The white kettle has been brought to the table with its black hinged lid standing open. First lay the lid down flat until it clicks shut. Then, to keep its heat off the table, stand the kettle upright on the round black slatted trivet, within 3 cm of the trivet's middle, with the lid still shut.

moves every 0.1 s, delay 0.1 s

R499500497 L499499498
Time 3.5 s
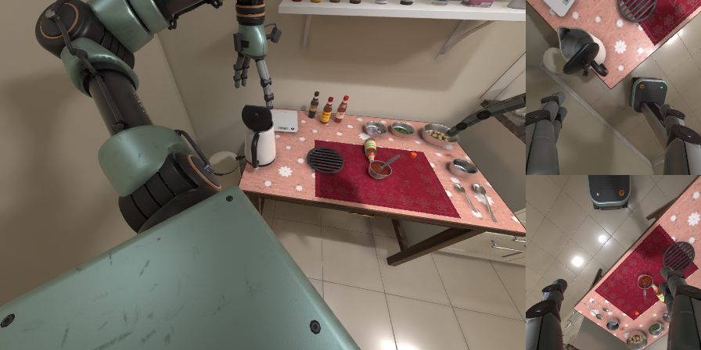C550 R621556315500600500443500582126t500425646i512574647m488574647e583524250 L499556372500600500557500418126t500575645i512426647m488426647e430522343

Lt500502499i500498499m500498499
Lt500510494i500490495m500490495
R499499497 Lt500519488i500480489m500480489
Lt500523483i500476484m500476484
Lt500518485i500480486m500480486
L500499498
Li500495496m500495496
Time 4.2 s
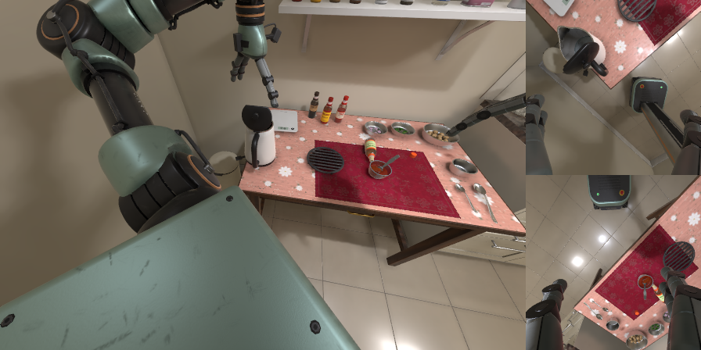C550 R621556315500600500443500582126t500425646i512574647m488574647e583523250 L499556372500600500557500418126t500599628i512401631m488401631e430522342

hold
hold
R499497497 L499497499
R499492497e500494501 L499491499e501492500
R499484497e501487501 L499483498e501485501
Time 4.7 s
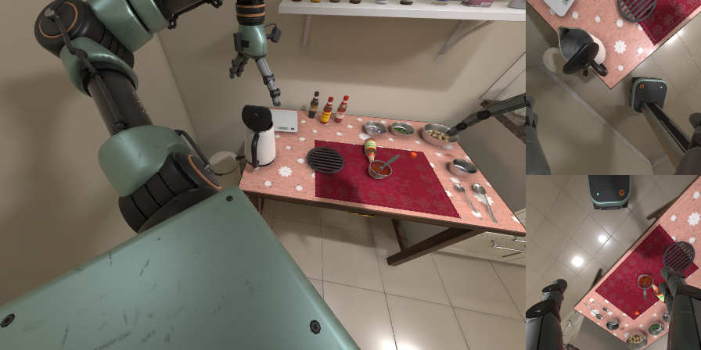C550 R621555315500600500443500582126t500425646i512574647m488574647e583522250 L499556372500600500557499418126t500602626i512398629m488398629e430520342

R499478497e500479500 L500477498e501477500
R498474497e499474499 L500473498e501469497
R498471497e499473499 L499471498e501466495
R499473497e499475499 L499473498e501471497
R500477497e500478500 L500477498e501477500
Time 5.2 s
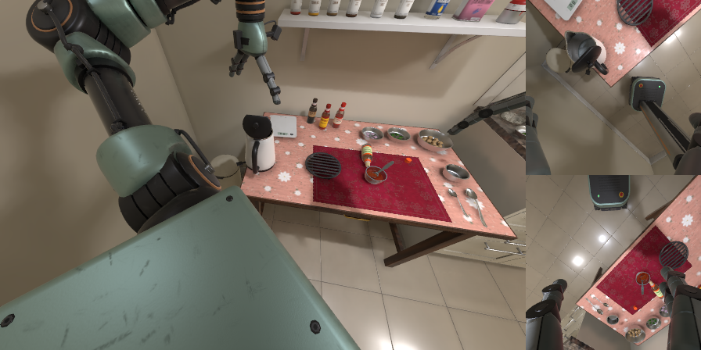C550 R621554315500600500443500582126t500425646i512574647m488574647e582521250 L499554372500600500557500418126t500602626i512398629m488398629e430518341

R500477498e500479500 L500478498e501477500
R499477498e500479500 L500477498e501477500
R499477498e500478500 L499477498e500478501
R499482497e501482501 L499481498e500487505
R499490497e501489501 L499489498e500494505
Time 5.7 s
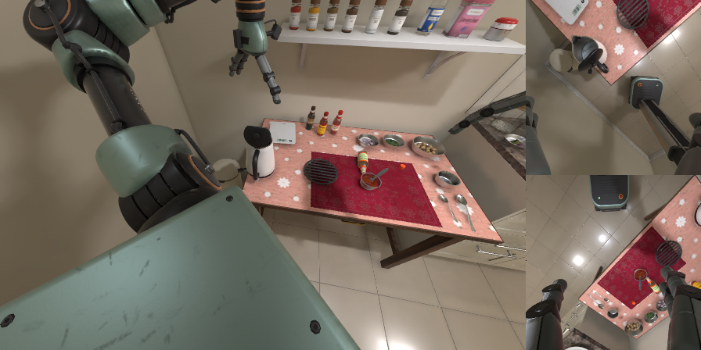C550 R621554315500600500443500582126t500425646i512574647m488574647e582523250 L499555372500600500557500418126t500602626i512398629m488398629e430519341

Re500497501
hold
R499499497
hold
hold
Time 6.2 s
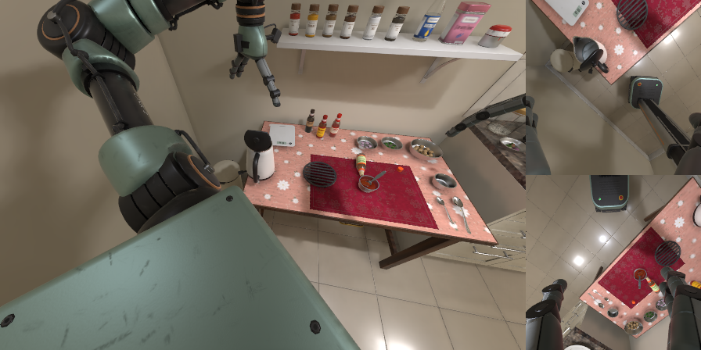C550 R621556315500600500443500582126t500425646i512574647m488574647e583524250 L500556372500600500557499418126t500602626i512398629m488398629e429523342

L499499498
L500503500501499501500
L501512503502497502500
L501521506503495504500
L502530508503494505500
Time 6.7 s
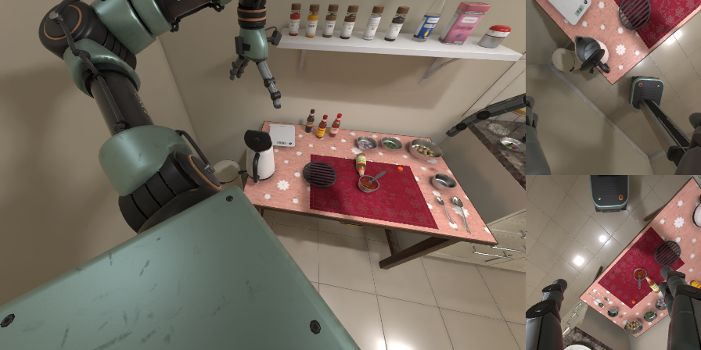C550 R621556316500600500443500582126t500425646i512574647m488574647e583524251 L500560374498600502560502420126t500602626i512398629m488398629e431526345

L503536509505492505500
L504542508507491505500
L505548507508490505500
L505550506509489504500e508533510
L505549503510489503500e506537507
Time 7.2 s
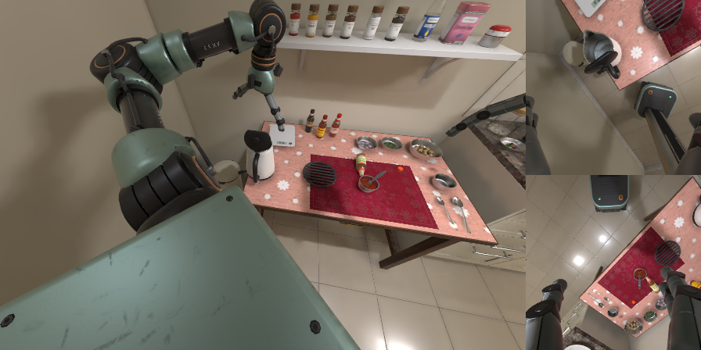C550 R621556315500600500443500582126t500425646i512574647m488574647e583524250 L502580379488599510570515430126t500602626i512398629m488398629e434540351

L506547499511489501500e505542504
L506545496511488499500e505544501
L506540495510488497500e504541499
L505536493509489496500e503539496
L504529492508491496500
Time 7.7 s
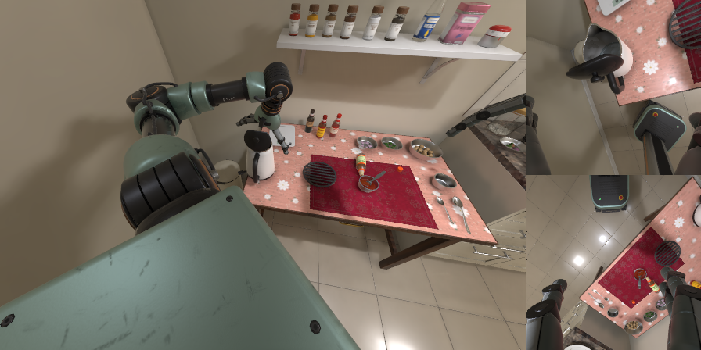C550 R621556315500600500443500582126t500425646i512574647m488574647e583523250 L506608379484595525584527453126t500602626i512398629m488398629e437565352

L503522492507492496500
L502516493505493497500
L501509494503496498500
L500504496502498499500
L499500498
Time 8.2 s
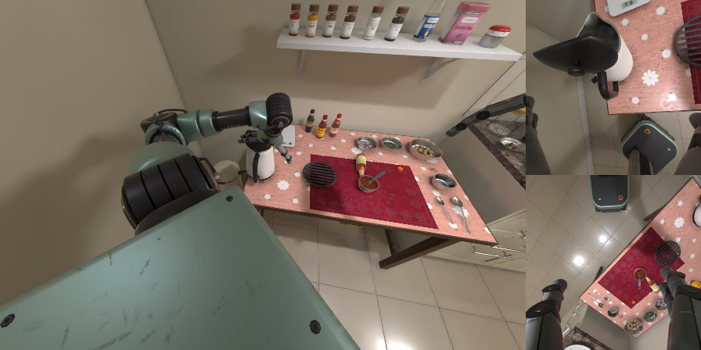C550 R621556315500600500443500582126t500425646i512574647m488574647e583523250 L508618377485593532590526466126t500602626i512398629m488398629e438574349

hold
hold
hold
hold
hold
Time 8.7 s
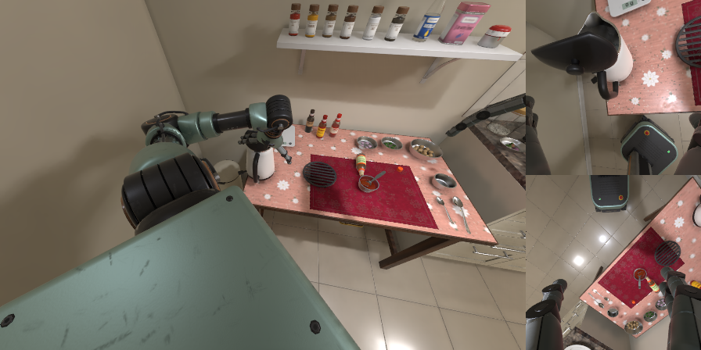C550 R621556315500600500443500582126t500425646i512574647m488574647e583523250 L508618377485593533591526467126t500602626i512398629m488398629e438575349

L498497498
L498497497
hold
hold
hold
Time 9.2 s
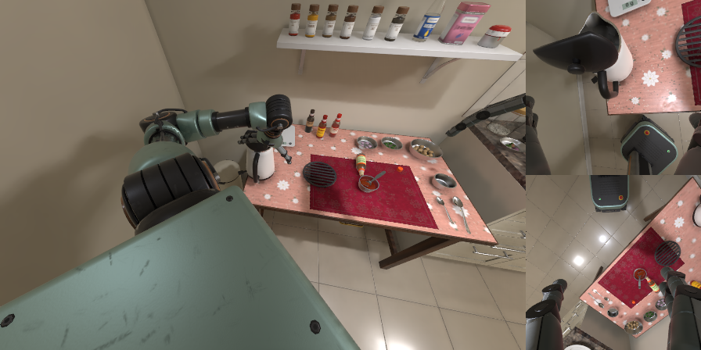C550 R621556316500600500443500582126t500425646i512574647m488574647e583523250 L507618376485593533591526467126t500602626i512398629m488398629e438574349

L502501508502499497500t500494505i500507504m500507504
L505503518504498495500t500488510i500513508m500513508
L506504525505497493500t500488510i500513508m500513508
L508504529506497492500t500489509i500511508m500511508
L507503531507497492500t500497502i500503502m500503502
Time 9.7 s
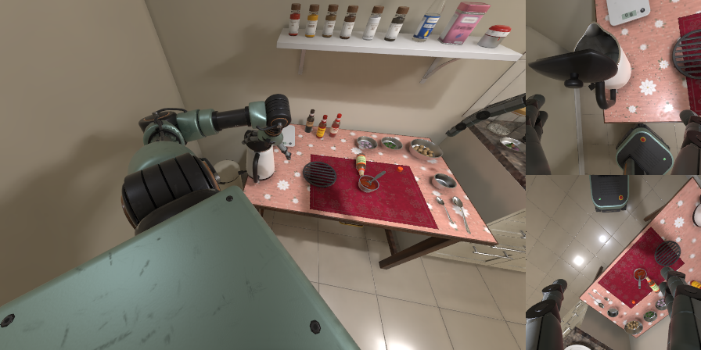C550 R621556316500600500443500582126t500425646i512574647m488574647e582523250 L510620385491592538594521471126t500591635i512410636m488410636e437573349

L507501531507497491500t500488506i500511505m500511505
L506501532507497491500t500499501i500504502m500503502
L505504530507497492500t500491505i500510505m500510505
L505508530507497492500t500483507i500515506m500515506
L505511529507497492500t500501500i500499500m500501500
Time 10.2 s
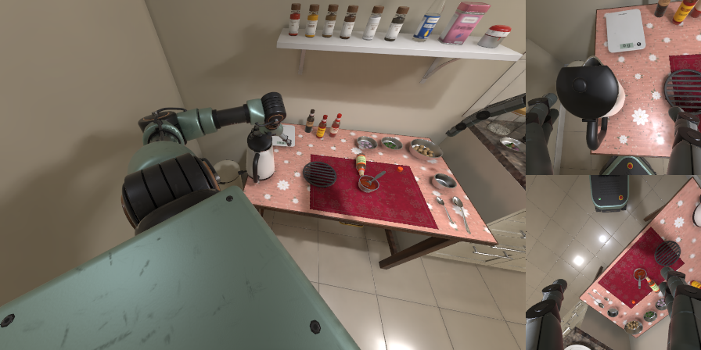C550 R621556316500600500443500582126t500425646i512574647m488574647e583523250 L514622403502588548597509479126t500582641i512420642m488420642e438576348

L504514526507498492500t500508497i500492497m500492497
L504517523506498493500
L503521512504498496500m500494497
L504524503t500501499
L504522498
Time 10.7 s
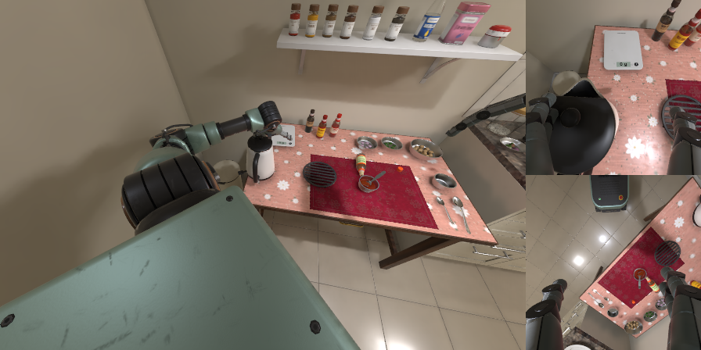C550 R621556315500600500443500582126t500425646i512574647m488574647e583523250 L517631415510582556599500483126t500586640i512416641m488415640e441586345

L503523497
L501520497m500509506
L498513498m500514509
L494493499497498493500m500518511
L490475499498497492500m500520512
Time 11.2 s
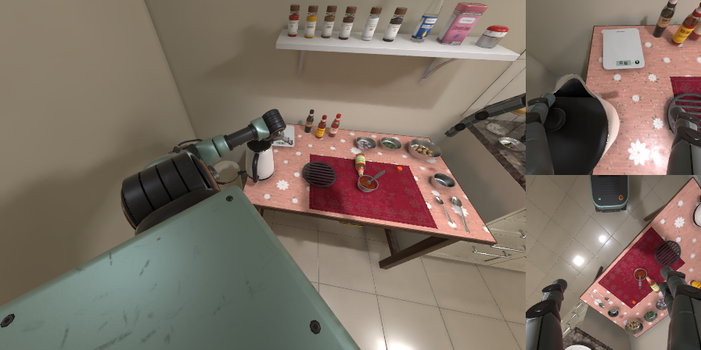C550 R621556316500600500443500582126t500425646i512574647m488574647e582523251 L518634416506582558598506482126t500586639i512415641m488405634e444593344

L487474494499493493500m500518510
L485482487500489496500m500505503
L484491482500486498500m500496498
L483497481500485499500m500492496
R499500497 L482500484500485500500
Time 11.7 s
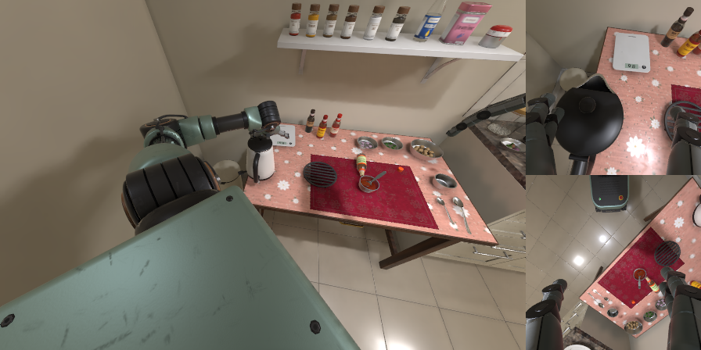C550 R621556315500600500443500582126t500425646i512574647m488574647e583523250 L511626411502582557600500496126t500586639i512415641m488422644e436576347

L482501486500486500500
L487500489500490500500
L491499492500494500500
hold
hold
